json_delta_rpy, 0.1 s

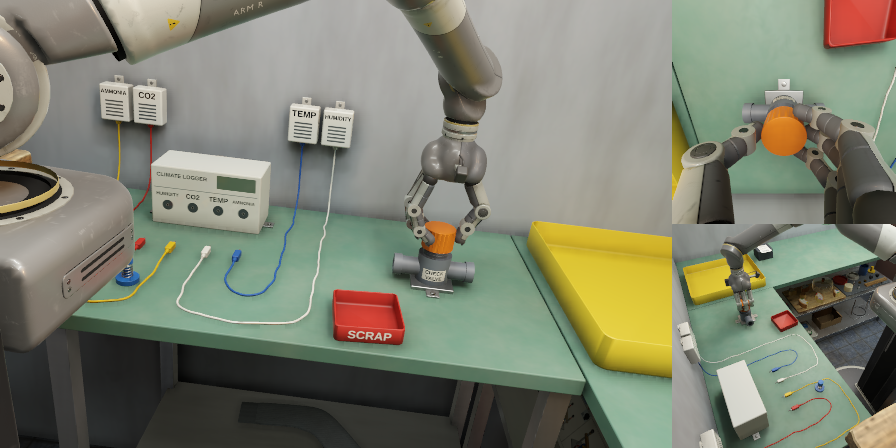R 615 -443 111, 0 0 -100, -3 100 0, 51, tips 0 -38 176, 30 20 176, 0 36 179, -30 22 177. Base. Camera -341 -361 507, 91 11 -40, 16 -98 10

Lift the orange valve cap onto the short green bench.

{"arm": {"position": {"x": 0.1, "y": -0.1, "z": 0.7}, "rotation": {"roll": 0.1, "pitch": 0.0, "yaw": 9.7}, "grip": 0.24}}
